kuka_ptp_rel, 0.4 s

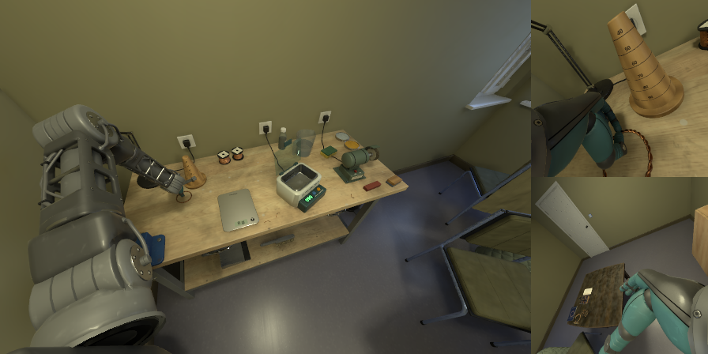R joints 46 120 -14 140 -101 88 -8, 391 -458 526, 86 -6 -50, -27 -89 -37, 96, tips 15 -12 123, 21 106 124, 4 106 125, -13 107 122. L joints 2 108 -75 96 38 -35 148, 145 783 31, 1 5 -100, 17 -98 -5, 0, tips 17 -38 106, 19 -52 108, 7 -44 65, -10 -42 58. Torso joints 476. Base. Head 57 47. Camera 203 67 761, 37 57 -73, 84 -55 0

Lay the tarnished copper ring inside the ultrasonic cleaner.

L: PTP_REL {A1 3.76, A2 4.86, A3 3.50, A4 13.10, A5 -12.55, A6 -15.48, A7 6.32}
L: GRIP(0.2)
L: SET_thumb({thumb_x 0.1, thumb_y -1.1, thumb_z -1.1})
L: SET_index({index_x 0.2, index_y 1.0, index_z -1.1})
L: SET_ring({ring_x 0.0, ring_y -1.0, ring_z -0.7})
